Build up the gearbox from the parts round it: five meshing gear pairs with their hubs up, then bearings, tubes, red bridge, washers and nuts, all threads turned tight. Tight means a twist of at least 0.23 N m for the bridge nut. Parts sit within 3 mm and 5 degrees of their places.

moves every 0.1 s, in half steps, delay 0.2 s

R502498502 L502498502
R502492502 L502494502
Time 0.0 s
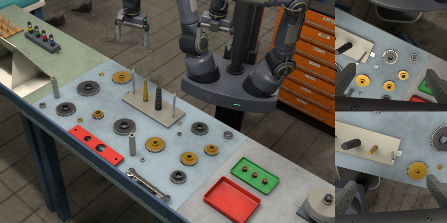C542 R471735612500600500406500533110e520681673 L552720586500600500594500467110e626679604

R502480502e500482500 L502480502e500482500
R504464500e500464500 L504464502e502464500
R504452500e500456500 L504452502e500456500
R504446502e500458500 L504448502e498458500
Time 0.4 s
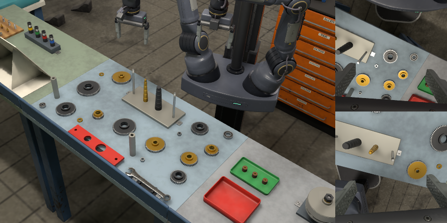C542 R471732612500600500406500533110e520680673 L552717586500600500594500467110e626678604

R502452502e500458500 L502452502e498458500
R502458502e500458500 L502460502e500458500
R502470502e500460500 L502472502e504460500
R504484502e502474502 L504484500e504474500
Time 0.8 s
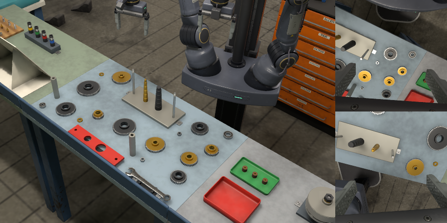C542 R471721612500600499406500533110e520670673 L552706586500600500594500467110e626668604

hold
hold
hold
hold
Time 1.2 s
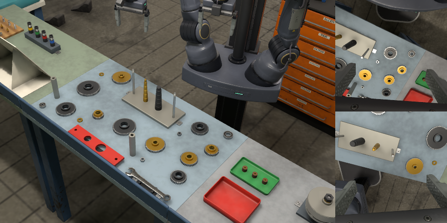C542 R471719612500600500406500533110e520665673 L552704586500600500594500467110e626662604

hold
B500494498
B501482494
B502468490
B503456487
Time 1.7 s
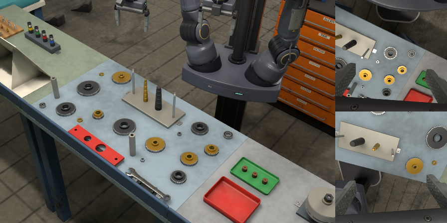C542 R471718612500600500406500534110e519665674 L552704586500600500594500466110e626663604

B504447484
B504442482
R500500502 B503441482
B503441482
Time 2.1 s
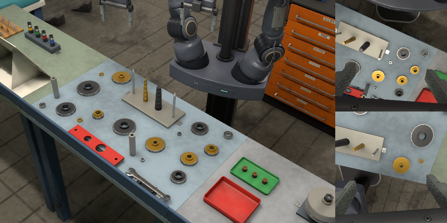C542 R452719622500600500407500537110e502665681 L532704593500600500593500463110e606663608

B503446483
B503454486
B502466490
B501479493
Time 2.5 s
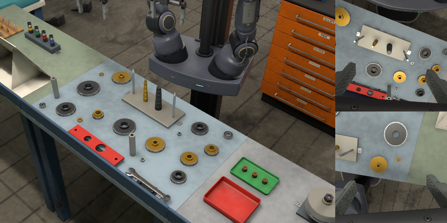C542 R425719637500600499409501542110e480665694 L503704604500600500591500458110e579663614

hold
hold
hold
hold
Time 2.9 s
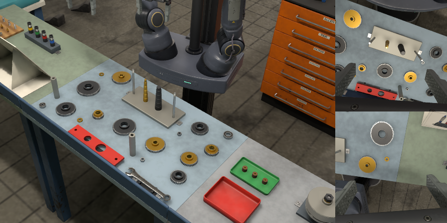C542 R415719644500600499410501544110e471665699 L493704609500600500590500456110e569663618

hold
L500500504
hold
hold
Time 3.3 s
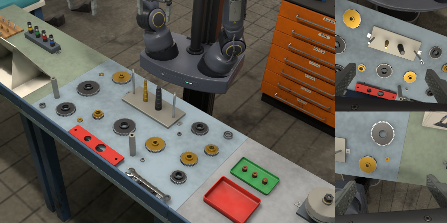C542 R416719643500600500410500544110e471665699 L493704609500600500590500456110e569663618

hold
hold
R504518498504500498460 L494514496502494500460
R504540492508498496460 L483534491506488498460
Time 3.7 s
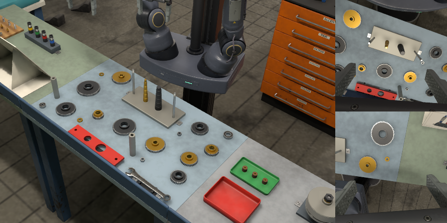C542 R416719643500600500410500544110e471665699 L493704609500600500590500456110e569663618

R501564486514498495460 L471554484510482495460
R501582482518498493460 L463570478514478495460
R503592478519496491468 L456580477516474495461
R503596478519496491500 L454582475516472497500
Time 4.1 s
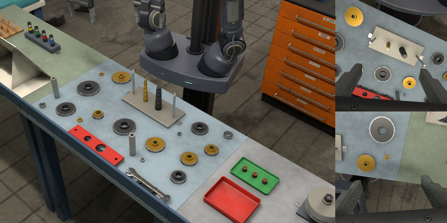C542 R416730641504600507410500543085e467665696 L488713606502600506594500465083e565664616

R505598478519496491500 L453584477516470497500
R505596480521496491500 L453582477514472499500
R505598480521496491500 L453582477514472499500
R503598478520496493500 L452582475516472501500
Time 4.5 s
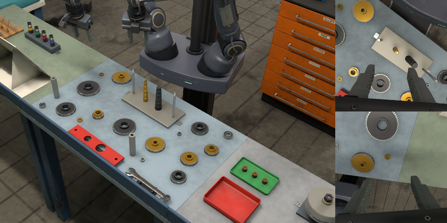C542 R416751636511597523409501541061e455667684 L477731601503598519599499486051e553668611

R503596478520496493500 L452582475516472503500
R503596480520496493500 L453582477516470503500
R503596480522496493500 L451584477516470503500
R503594478520498493500 L448582475516472503500
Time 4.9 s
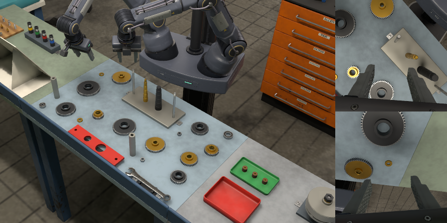C542 R416773631516591539407500538061e441676668 L466750595498595530600500508051e541676604

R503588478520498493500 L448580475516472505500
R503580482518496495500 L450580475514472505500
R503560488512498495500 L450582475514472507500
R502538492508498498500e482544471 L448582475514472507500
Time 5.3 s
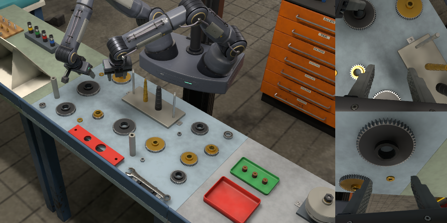C542 R416794626521582553407500536061e431691649 L454768589488591541596499529051e531688595

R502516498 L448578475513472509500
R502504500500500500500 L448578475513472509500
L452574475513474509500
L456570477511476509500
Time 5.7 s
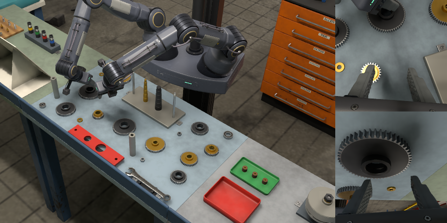C542 R416802625521579558406500535061e427700642 L442787583475585546587500549051e523702587

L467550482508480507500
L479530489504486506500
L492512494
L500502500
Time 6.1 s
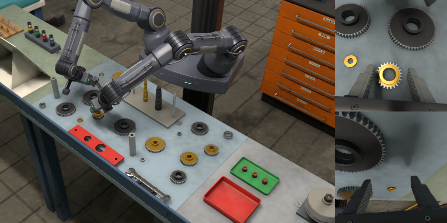C542 R416802625522579558406500535061e427700642 L433801579462579548578499563051e518717582

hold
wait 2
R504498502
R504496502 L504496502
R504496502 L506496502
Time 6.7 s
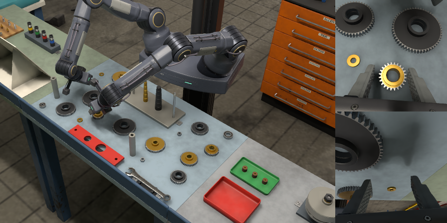C542 R416802625522579558406500535061e427700642 L432802578461579547577500564051e518719582

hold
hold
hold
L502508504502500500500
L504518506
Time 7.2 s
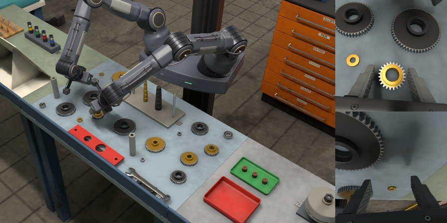C542 R416802625522579558406500535061e427700642 L432801578461579547577500564051e518719582

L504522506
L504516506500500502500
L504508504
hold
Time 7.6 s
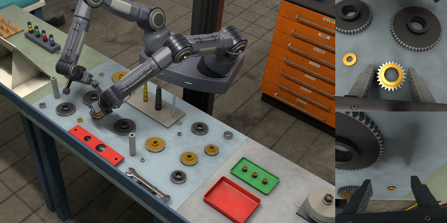C542 R416802625522579558406500535061e427700642 L433805579461579548577499564051e518721581

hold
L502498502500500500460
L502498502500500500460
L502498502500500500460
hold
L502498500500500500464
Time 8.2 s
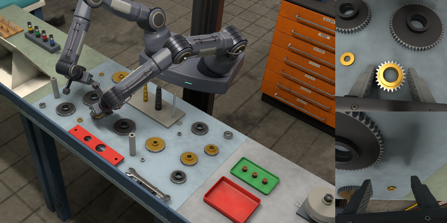C542 R416802625522579558406500535061e427700642 L433806579461578548577500564050e518721581

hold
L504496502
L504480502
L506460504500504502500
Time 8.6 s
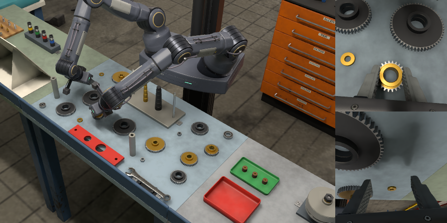C542 R416802625522579558406500535061e427700642 L433806579461578548577499564034e518721581

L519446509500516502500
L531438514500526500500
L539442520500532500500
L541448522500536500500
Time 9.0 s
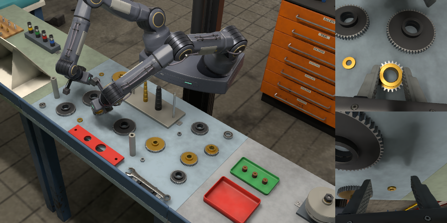C542 R416802625522579558406500535061e427700642 L434799580463578550580500560034e519717581

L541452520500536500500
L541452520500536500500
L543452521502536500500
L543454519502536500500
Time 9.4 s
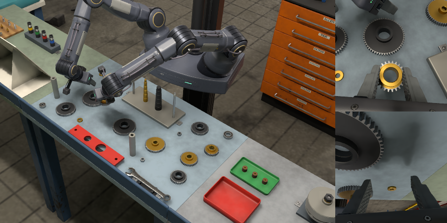C542 R416802625522579558406500535061e427700642 L442788584477579557593500537034e522711582

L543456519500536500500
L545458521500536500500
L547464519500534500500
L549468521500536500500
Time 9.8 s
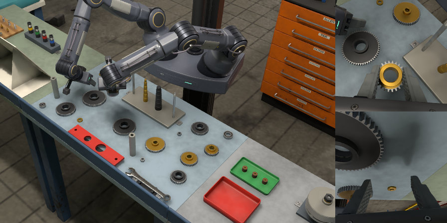C542 R416802625522579558406500535061e427700642 L452778588494578562599500510034e523707584

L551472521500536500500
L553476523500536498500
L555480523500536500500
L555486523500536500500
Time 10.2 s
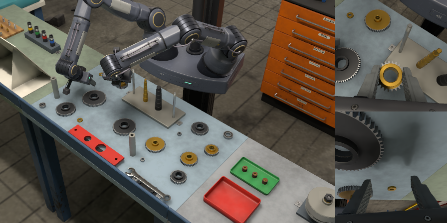C542 R416802625522579558406500535061e427700642 L462771593510579561599500483034e525701586

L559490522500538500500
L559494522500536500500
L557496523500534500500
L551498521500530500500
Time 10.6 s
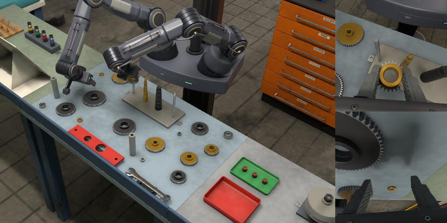C542 R416802625522579558406500535061e427700642 L474768597527579556590500457034e528695588

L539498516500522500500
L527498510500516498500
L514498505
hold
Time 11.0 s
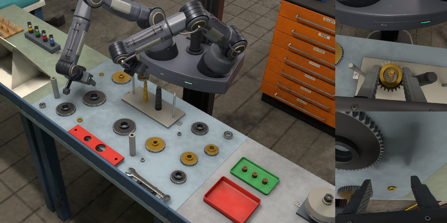C542 R416802625522579558406500535061e427700642 L484768602538579548578500438034e532690590

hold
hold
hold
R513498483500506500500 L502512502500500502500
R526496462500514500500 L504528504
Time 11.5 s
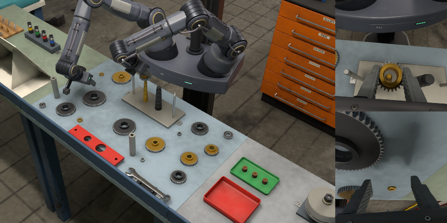C542 R416802625522579558406500535061e427700642 L486768602541578547576499435034e532690591

R537496442500520500500 L504544504
R542496431500522500500 L502556502
R536496440500520500500 L502566502
R526498460500514500500 L502568500500500502500
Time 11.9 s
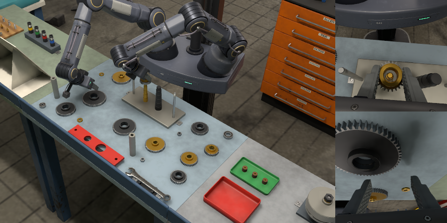C542 R422801615528579555411500545061e428702639 L486776603540579547576500435034e531692590

R515498481500508500500 L502566502
L504560502
L502546500
L502536500
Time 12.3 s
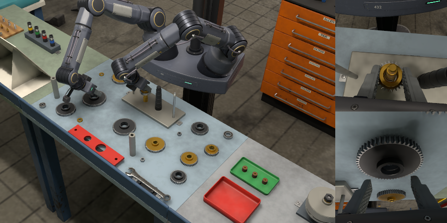C542 R426801607533579552415500553061e429705634 L486791603540579547576500435034e526698587

L502530500
L502524500
L504520500
L504516500
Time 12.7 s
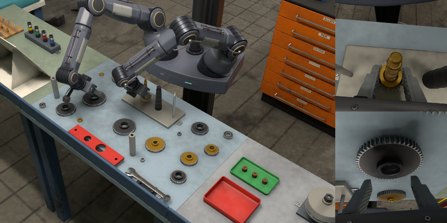C542 R426801607533579552415500553061e429705634 L486799603540579547576501435034e523703586

L502510500
hold
hold
R502510500
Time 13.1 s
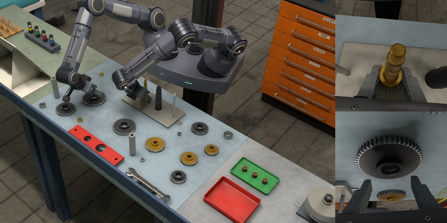C542 R426801607533579552415500553061e429705634 L486802603540579547576500435034e522706586

R502522500
R502524500500500502500
R502518502
R502510502
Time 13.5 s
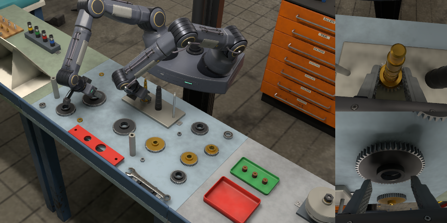C542 R426804607533579552415500553061e429707633 L486802603540579547576500435034e522706586

hold
R502498500
R502498500500500500460 L504502500500500500512
R502498500500500500460
R504498502500500500460
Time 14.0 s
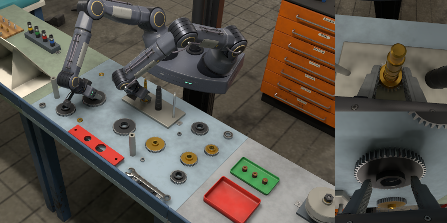C542 R426806607532579552415500553061e428708632 L486802603540579547576500435034e522706586

R504498502500500500460
R502498502500500500460 L502498502
R502498502500500500490
R502498502500500500490 L500496500
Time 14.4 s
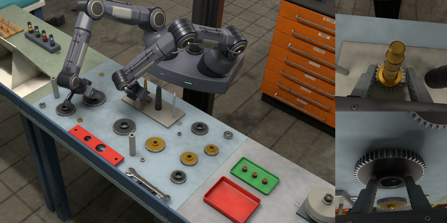C542 R426807607533579552415500553045e428708632 L486803602540578547576500435046e522706585

R502498500500500500490 L494484492
L489468483500502502503
L486450465500506502500
R502496500 L489444447500510500500
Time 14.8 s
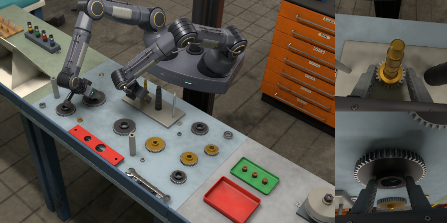C542 R426807607533579552415500553045e428709632 L485800601540579547576500435046e522706586

R504484500 L512464435500520498500
R508468498 L538490430500530500500
R520454493 L552502429500536500500
R531446486500502500500 L554504429500536500500
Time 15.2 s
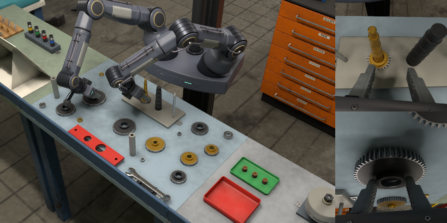C542 R426805607533579552415500553045e428708632 L484792589545579542568500427049e523705585

R541446479 L552506431500536500500
R549446475502504500500 L552506429498536500500
R554450473 L552506433498536500500
R560452470500504500500 L554506433500536500500
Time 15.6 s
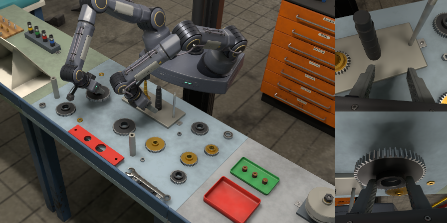C542 R433795603533579552416500554045e432702633 L495793573555579529546501411049e526706581

R562454470 L558506436500536500500
R560452470500502500500 L560506440500536500500
R560452470500504500500e519490491 L561506444498536500500
R562454470 L561508448498536500500
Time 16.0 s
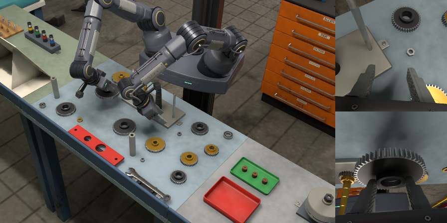C542 R446785597534579551417499556045e437696632 L507794558560579513520501402049e530704578

R562454470500504500500 L565508452500536500500
R562454470500504500500 L567506454500536500500
R562456472 L570508458500536500500
R565458476500504498500 L572508464500534500500
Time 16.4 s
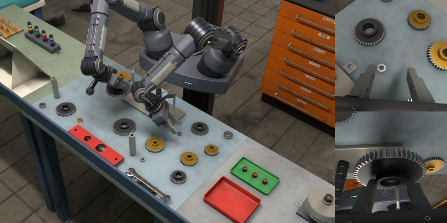C542 R459776590535579550419499559045e443693631 L521796547562579496493501400049e537700577

R569462480 L574508463498536500500
R569466488500504500500 L572508468498536500500
R574476497500504500500 L572508468500534500500
R576484503500504500500 L574508467500534500500
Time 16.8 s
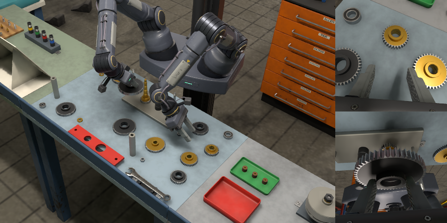C542 R473768585537579549421500561045e449690628 L536798538558579479466501406049e546694576

R573492512502504500500 L568508470500534500500
R569496516 L562506472500530500500
R559502518500504500500 L547504481500522500500e536490494
R549504519 L529502488500514502500
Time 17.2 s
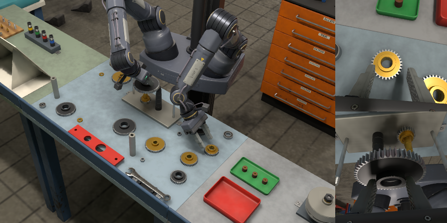C542 R490766586538579548422499563045e454687628 L552801530551579465443501418049e556689575

R537502516 L514500495498508500500
R527502512
R512498507 L498498502500500500500
R504496504 L500498502
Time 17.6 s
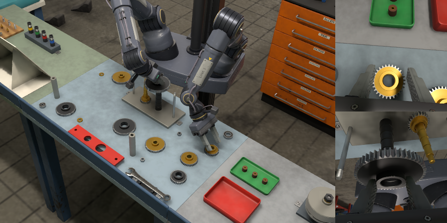C542 R500768589539579547424499564045e457685628 L557801528547579460435501424049e561687575

hold
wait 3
R498496502 L498498502
R496496504
L498500504
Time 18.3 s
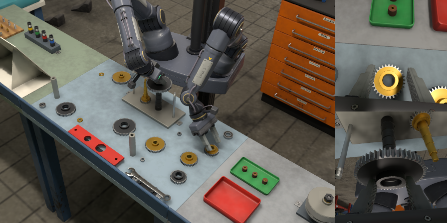C542 R501768590539579547423499564045e458684628 L557801528547579461435501424049e561687575

hold
L500498502
hold
R500502500500502498500 L500504504
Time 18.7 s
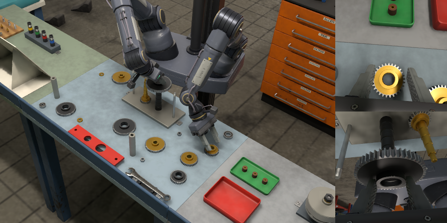C542 R500768590539579547423499564045e458684629 L557801528547579461435501424049e561687575

R502516500 L499514510498498500500
R502534502 L497518510
R500548502 L498520506
R500558502 L500516504
R500560502500500498500e488536471 L500506502500500502500
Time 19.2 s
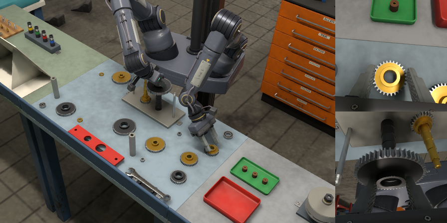C542 R501773590540579547424500565045e457686627 L556804529548579460436500423049e559689574

R500562502
R498560502
R500552502
R500538500
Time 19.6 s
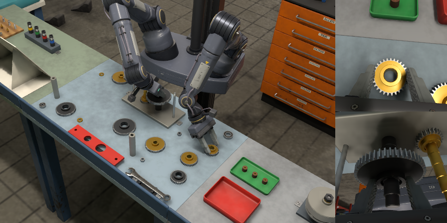C542 R501787590540579547424500565045e455693621 L556806529547579460436500423049e558690573

R500528500
R498522502
R500520502
R500518502
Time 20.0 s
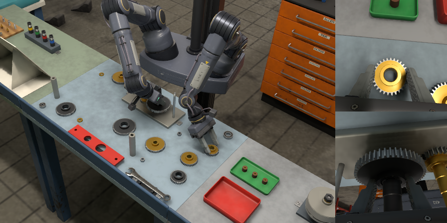C542 R501798590540579547424500565045e455698616 L556806529547579460436500423049e558690573

R500510502
R500502502
hold
hold
